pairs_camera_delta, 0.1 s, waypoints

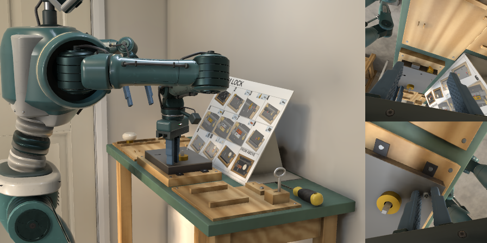R -29 110 1603, -1 98 20, -48 17 -86, 17. L -146 -68 1913, 24 94 -23, 86 -9 51, 69. Base. Camera 477, 0 -98 -20

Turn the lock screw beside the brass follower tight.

R: position x=+0 y=+0 z=+0 rotation rx=+0.7 ry=-56.0 rz=-11.7 grip=-1 | L: position x=+1 y=+0 z=-1 rotation rx=+0.1 ry=+0.3 rz=-0.1 | base forward=+0 left=+0 turn_left=+0.0
